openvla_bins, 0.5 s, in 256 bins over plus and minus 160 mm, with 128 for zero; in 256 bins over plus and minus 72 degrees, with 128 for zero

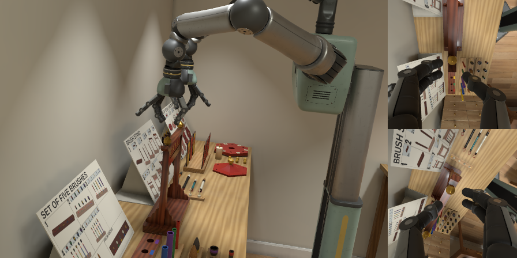R -43 -95 1592, -8 98 21, 92 -1 40, 36, tips 0 -28 145, 23 26 147, 0 26 147, -23 101 131. L -85 -33 1348, -9 94 32, 97 16 -19, 37, tips 0 28 145, 23 -26 147, 0 -26 146, -23 -103 129. Base. Camera 743, 9 -96 -25

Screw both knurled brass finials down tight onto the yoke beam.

127 139 131 137 45 109 73 128 128 128 128 128 128 128 128 128 128 128 128 126 148 133 123 107 121 73 128 128 128 128 128 128 128 128 128 128 128 128 128 128 128
